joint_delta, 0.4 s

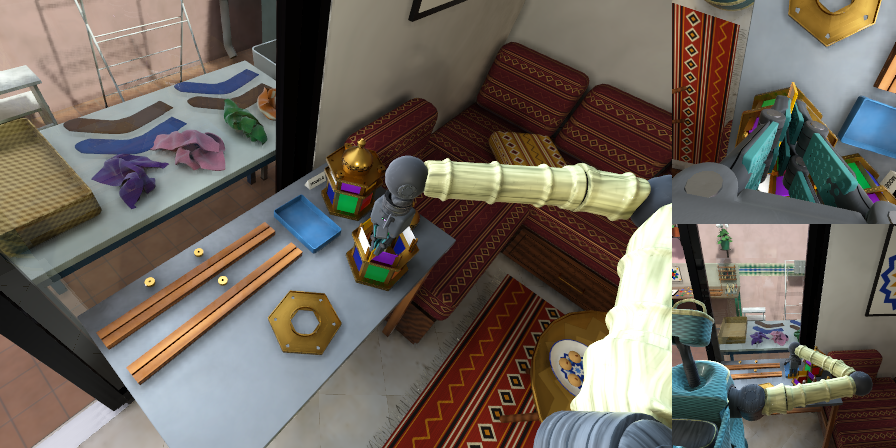R joints 106 80 66 125 -92 -82 -53, 557 -421 226, 0 0 -100, 99 13 0, 2. Torso joints 759. Base. Camera 278 83 948, 42 -48 -77, -63 -76 13

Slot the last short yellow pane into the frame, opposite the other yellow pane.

R520579488480487478411498 B500500500
